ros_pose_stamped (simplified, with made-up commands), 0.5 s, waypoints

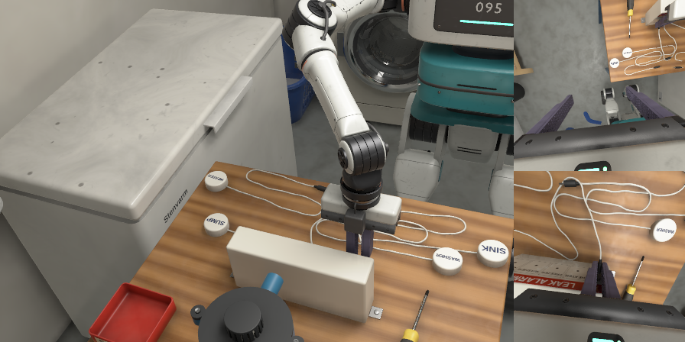R 603 -127 69, 8 -1 -100, -1 100 -1, 11. L 393 195 356, 0 0 -100, 0 -100 0, 128. Base. Camera 1218 67 894, -64 -39 -66, -41 90 -14
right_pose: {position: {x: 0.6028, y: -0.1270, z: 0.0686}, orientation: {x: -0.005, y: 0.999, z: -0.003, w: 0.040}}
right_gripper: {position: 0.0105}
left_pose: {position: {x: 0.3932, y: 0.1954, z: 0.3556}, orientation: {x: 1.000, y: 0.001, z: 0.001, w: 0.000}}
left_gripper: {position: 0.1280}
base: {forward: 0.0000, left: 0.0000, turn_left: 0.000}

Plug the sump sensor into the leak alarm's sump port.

right_pose: {position: {x: 0.6136, y: -0.1268, z: 0.0676}, orientation: {x: -0.005, y: 0.998, z: 0.000, w: 0.057}}
right_gripper: {position: 0.0000}
left_pose: {position: {x: 0.3952, y: 0.1955, z: 0.3546}, orientation: {x: 1.000, y: 0.001, z: 0.000, w: 0.000}}
base: {forward: 0.0002, left: 0.0000, turn_left: 0.000}
